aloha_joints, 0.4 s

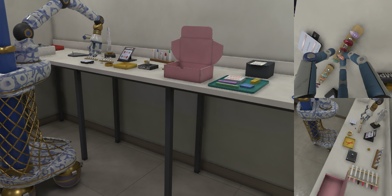R joints 24 52 -3 69 1 76 -5, 521 -223 837, -27 10 -96, 89 -35 -29, 16, tips 0 -32 146, 7 4 147, -7 4 147. Torso joints 469. Base. Camera -1387 -1100 1153, 92 23 -30, 24 -97 -1
[0.412, 0.901, -0.051, 1.199, 0.017, 1.333, -0.086, 0.11, 0.000, -0.032, 0.146, 0.007, 0.004, 0.147, -0.007, 0.004, 0.147, 0.469, 0.000, 0.000, 0.000]

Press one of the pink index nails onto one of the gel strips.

[0.413, 0.915, -0.051, 1.178, 0.016, 1.351, -0.087, 0.10, 0.000, -0.032, 0.146, 0.007, 0.004, 0.146, -0.006, 0.003, 0.146, 0.469, 0.000, 0.000, 0.000]
